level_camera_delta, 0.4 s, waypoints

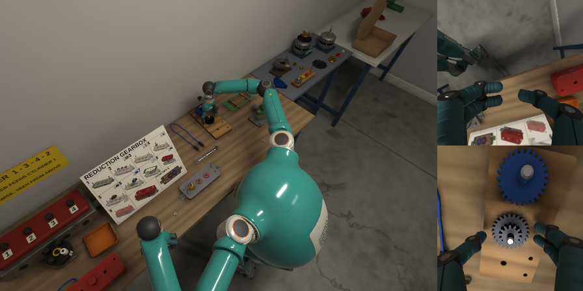R -35 1150 1040, -2 100 -1, 60 1 80, 79, tips 0 -49 145, 12 48 147, -12 47 147. L -190 997 244, 1 100 0, -93 1 -36, 22, tips 0 20 129, 12 -19 130, -12 -19 130. Base. Camera 1195, 2 81 59, 100 -2 0

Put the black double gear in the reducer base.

R500511500500500500501t500501500i500500500m500500500 L500500500500500500501t500499500i500500500m500500500 B500500500
